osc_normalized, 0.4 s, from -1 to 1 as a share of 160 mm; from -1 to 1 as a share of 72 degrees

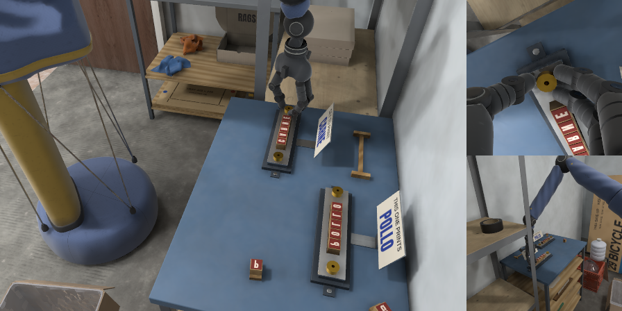R 623 -592 49, -1 0 -100, 35 -94 0, 22, tips 0 -23 176, 15 21 178, -15 22 178. Base. Camera 34 -1345 761, 33 63 -70, 88 -47 -1

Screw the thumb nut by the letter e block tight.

[-0.003, -0.001, 0.006, 0.000, 0.000, 0.000, 1.00, 0.000, 0.187, -0.084, 0.000, -0.141, -0.059, 0.000, -0.144, -0.060, 0.000, 0.000, 0.000]
